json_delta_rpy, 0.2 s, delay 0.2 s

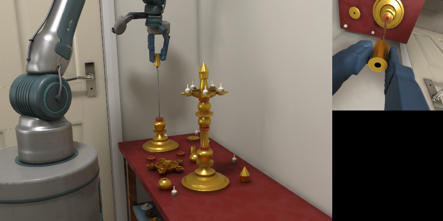R 505 372 376, 1 17 -98, -99 13 1, 25. Base. Camera -44 -1100 520, 36 90 -22, 92 -38 -3

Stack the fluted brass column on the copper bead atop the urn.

{"arm": {"position": {"x": -0.2, "y": -0.1, "z": -20.0}, "grip": 0.17}}
